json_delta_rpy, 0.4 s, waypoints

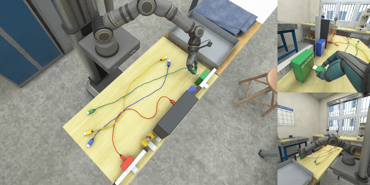R 557 236 870, 62 -2 -78, -2 -100 1, 6, tips 13 26 104, 13 52 105, 5 38 53. Base. Camera 623 -342 1695, -24 29 -93, 73 68 2

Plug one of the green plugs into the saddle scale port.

{"arm": {"position": {"x": 16.1, "y": -0.2, "z": -0.4}, "rotation": {"roll": -0.1, "pitch": 0.6, "yaw": -0.3}, "grip": 0.00, "thumb": {"thumb_x": 0.9, "thumb_y": 13.6, "thumb_z": -4.2}, "index": {"index_x": 2.3, "index_y": -14.0, "index_z": -4.8}, "middle": {"middle_x": 0.0, "middle_y": 0.0, "middle_z": -0.1}}, "base": {"forward": -0.1, "left": -0.2, "turn_left": 0.0}}
